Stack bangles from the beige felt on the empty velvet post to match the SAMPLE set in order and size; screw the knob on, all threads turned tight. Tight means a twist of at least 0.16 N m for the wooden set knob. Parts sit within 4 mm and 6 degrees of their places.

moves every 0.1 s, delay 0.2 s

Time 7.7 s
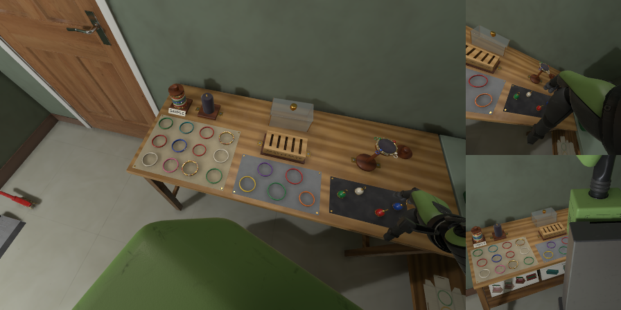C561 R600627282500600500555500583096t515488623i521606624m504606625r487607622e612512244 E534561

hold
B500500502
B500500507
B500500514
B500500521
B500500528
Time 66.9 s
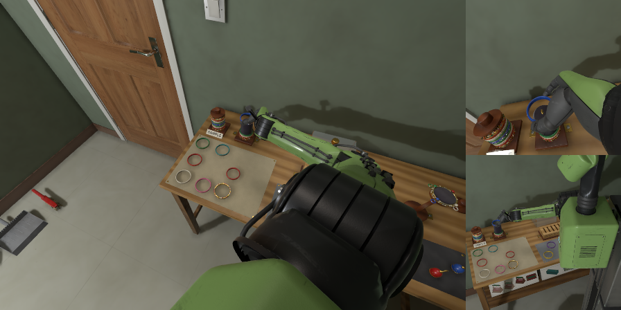C553 R518651417446569548567500574042t516507625i515584625m507544566r490542559e573604318 E454554

R501519501500495500500
R500523501500494500500
R500524500500494500500
R500523500500496500500
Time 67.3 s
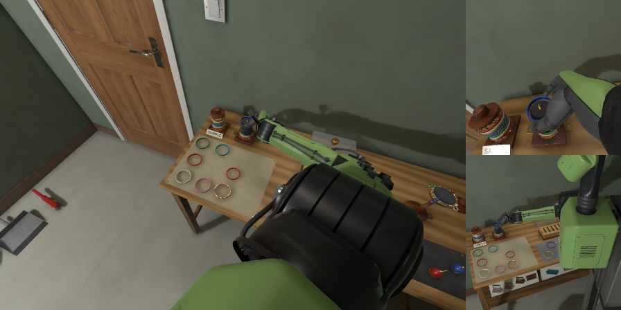C553 R518659417442569544561500579042t516507625i515584625m507544566r490542559e570608317 E454554

R500518501500497500500
R500510500
hold
hold
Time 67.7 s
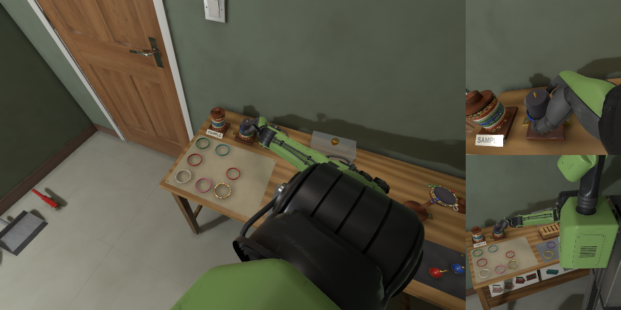C553 R518668417440569540556500583042t516507625i515584625m507544566r490542559e566611315 E454554

Rt500504500i500496500
Rt500501500i500499500
Rt500499500i500501500
Rt500498500i500502500
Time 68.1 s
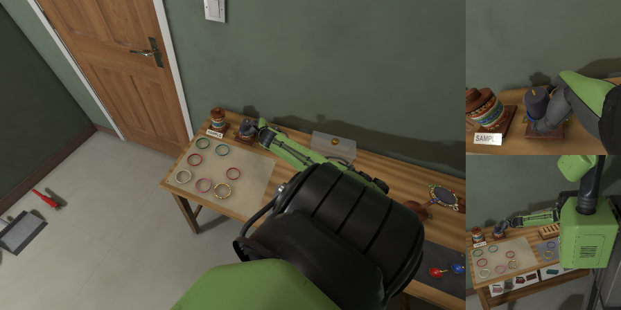C553 R518668417440569540556500583042t516507625i515584625m507544566r490542559e566611315 E454554

Rt500497500i500503500
Rt500496500i500504500
Rt500498500i500505500m500500502r500499502
Rm500499505r500499504
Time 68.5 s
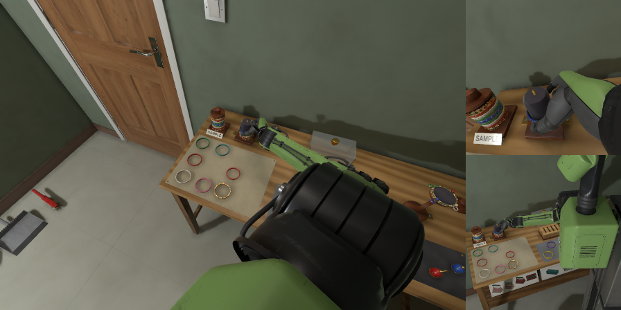C553 R518668417440569540556500583046t515505625i515587625m507544566r490542559e566611315 E454554

Rm500500505r500499505
R500500500m500499505r500500505
hold
Rm500500502
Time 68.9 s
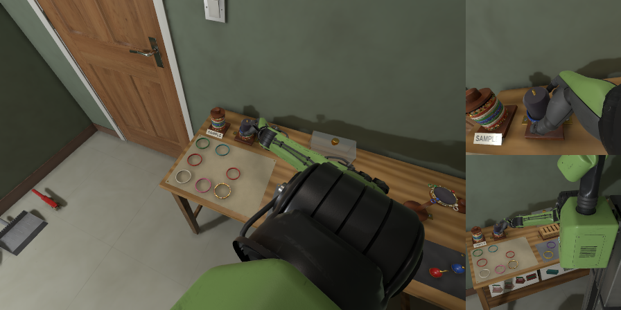C553 R518668417440569540556500583049t515503625i515591626m507544571r490540563e566611315 E454554

Rt500499500
R501499499t499498500i500501500
R505494496m500500501
R512488492500499500500t500499500i500501500
R520480487501495500500
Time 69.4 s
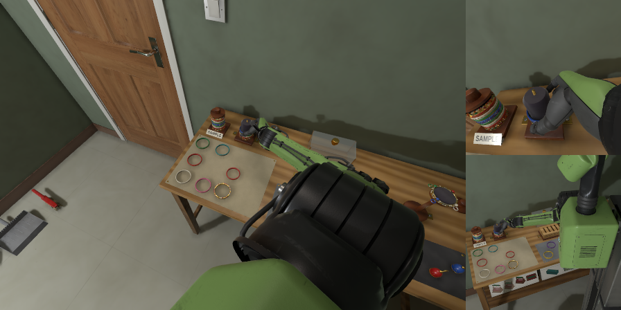C553 R519668417440569540556500583051t515502625i515591626m507544574r490541565e568610315 E454554

R525476485500491500500
R521479487500487500500
R514484490500484500500
R508489491500482500500
